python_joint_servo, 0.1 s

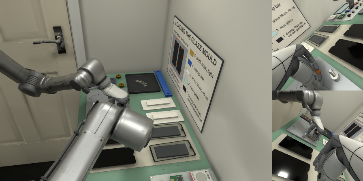R joints 54 44 -52 102 85 -56 -23, 639 -59 92, 2 12 -99, 17 98 12, 0, tips 22 47 87, 19 51 134, 7 47 80, -11 44 72. L joints 20 21 -24 110 21 -77 19, 626 157 3, 2 -8 -100, -94 34 -5, 3, tips 17 -36 122, 19 -64 123, 7 -47 74, -11 -44 67. Torso joints 722. Base. Camera 581 -498 611, 14 80 -58, 99 -15 2
right.servo_j([0.944, 0.764, -0.915, 1.775, 1.491, -0.984, -0.405])
right.gripper.move(0.000)
right.move_thumb(0.022, 0.047, 0.087)
right.move_index(0.019, 0.051, 0.134)
right.move_middle(0.007, 0.047, 0.080)
right.move_ring(-0.011, 0.044, 0.072)
left.servo_j([0.350, 0.369, -0.427, 1.928, 0.369, -1.352, 0.339])
left.gripper.move(0.003)
left.move_thumb(0.017, -0.036, 0.122)
left.move_index(0.019, -0.064, 0.123)
left.move_middle(0.007, -0.047, 0.074)
left.move_ring(-0.011, -0.044, 0.067)
torso.move(0.722)
base.move(0.000, 0.000, 0.000)

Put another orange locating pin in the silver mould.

right.move_thumb(0.023, 0.048, 0.087)
right.move_index(0.019, 0.052, 0.135)
right.move_ring(-0.011, 0.043, 0.072)
left.servo_j([0.351, 0.370, -0.426, 1.930, 0.370, -1.354, 0.340])
left.gripper.move(0.004)
left.move_thumb(0.018, -0.036, 0.122)
left.move_index(0.019, -0.065, 0.123)
left.move_middle(0.007, -0.047, 0.075)
left.move_ring(-0.011, -0.044, 0.068)
